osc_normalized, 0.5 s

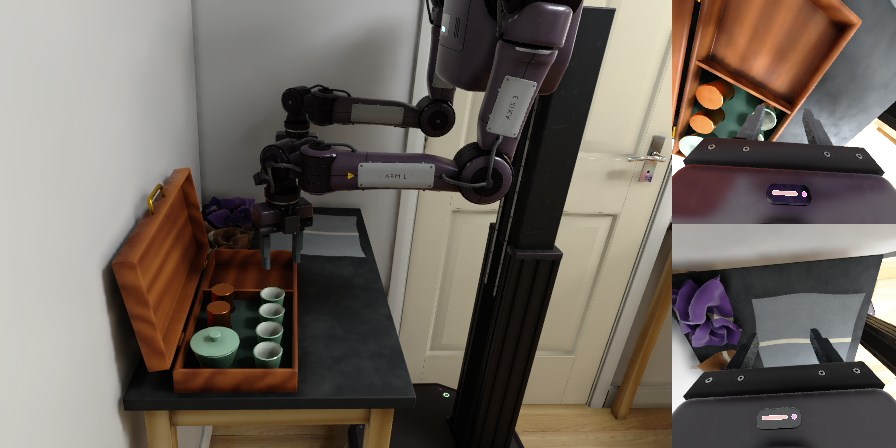R 423 -293 130, 0 0 -100, -100 0 0, 74. L 457 134 105, 0 0 -100, -90 -43 0, 55. Base. Camera 454 1040 600, -10 -90 -41, -99 8 6

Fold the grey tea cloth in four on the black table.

[-0.115, -0.028, -0.080, 0.004, 0.001, 0.000, -0.13, -0.173, -0.535, -0.025, 0.006, -0.001, -0.246, 0.13, 0.000, 0.000, 0.000]
